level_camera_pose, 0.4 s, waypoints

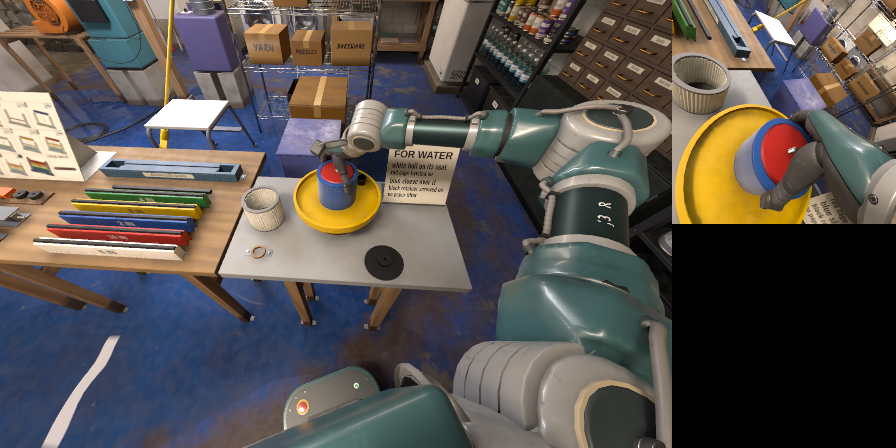R -1 425 492, 0 100 0, -47 0 88, 96, tips 15 -17 120, 21 110 120, 4 109 124, -12 106 122, -28 102 103. Base. Camera 599, 0 80 60, 100 0 0
R500606373500600500453500588096t500500500i500500500m500500500r500500500l500500500 B500500500

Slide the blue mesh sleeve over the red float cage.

R500605373500600500453500588096t500499500i500501500m500501500r500501500l500501500 B499500500
